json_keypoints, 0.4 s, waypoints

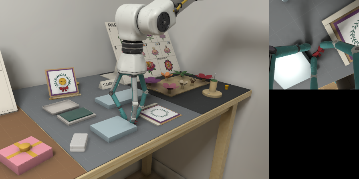R 475 -29 12, 0 0 -100, -91 -42 0, 27, tips 0 -15 198, 19 10 199, -20 11 199. Base. Camera 44 435 329, 63 -70 -33, -73 -68 4
{"arm": {"points": [475.2, -28.9, 131.9, 496.0, -19.0, 11.8, 453.5, -39.0, 12.0], "thumb": [0.0, -15.0, 198.3], "index": [18.8, 10.0, 199.0], "middle": [-20.5, 11.3, 199.1]}, "base": [0.0, 0.0, 0.000]}

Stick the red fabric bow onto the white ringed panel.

{"arm": {"points": [475.9, -27.9, 133.4, 488.3, -22.0, 13.4, 462.9, -33.9, 13.4], "thumb": [0.0, -11.8, 197.7], "index": [9.0, 5.5, 197.1], "middle": [-11.9, 6.8, 197.2]}}
